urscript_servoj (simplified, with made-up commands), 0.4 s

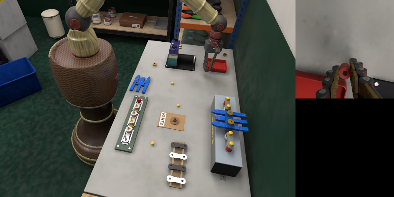R joints -6 44 24 59 0 52 -95, 770 83 863, 1 0 -100, -98 -20 -1, 19. Torso joints 222. Base. Camera 562 -969 1623, -11 69 -72, 99 16 0
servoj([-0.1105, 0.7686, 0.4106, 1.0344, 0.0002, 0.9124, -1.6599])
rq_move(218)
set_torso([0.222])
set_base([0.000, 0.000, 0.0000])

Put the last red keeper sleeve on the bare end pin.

servoj([-0.0236, 0.5882, 0.4669, 1.2008, -0.0022, 0.8783, -1.7076])
rq_move(255)
set_base([0.000, 0.000, 0.0002])
